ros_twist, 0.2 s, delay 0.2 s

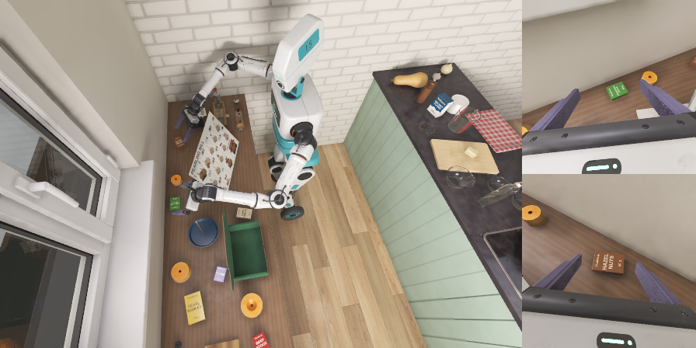R 702 -156 88, 61 23 -76, 35 -94 0, 116. L 700 345 188, 68 -32 -66, -34 -93 10, 128. Base. Camera 398 909 1306, -10 -49 -87, -98 19 0

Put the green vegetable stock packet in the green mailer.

right_twist: {linear: {x: 0.000, y: 0.000, z: 0.000}, angular: {x: 0.00, y: 0.00, z: 0.00}}
right_gripper: {position: 0.116}
left_twist: {linear: {x: 0.105, y: -0.064, z: -0.183}, angular: {x: 0.12, y: 0.11, z: 0.02}}
left_gripper: {position: 0.128}
cmd_vel: {linear: {x: 0.000, y: 0.000}, angular: {z: 0.00}}
